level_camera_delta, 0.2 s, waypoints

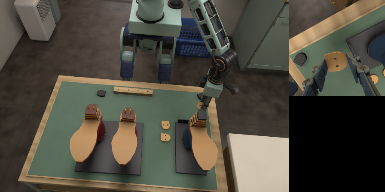R 303 811 535, 0 100 0, -28 0 -96, 46. Base. Camera 932, 4 82 58, 100 -5 0

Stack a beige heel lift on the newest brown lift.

R461455490500537501489 B500500500
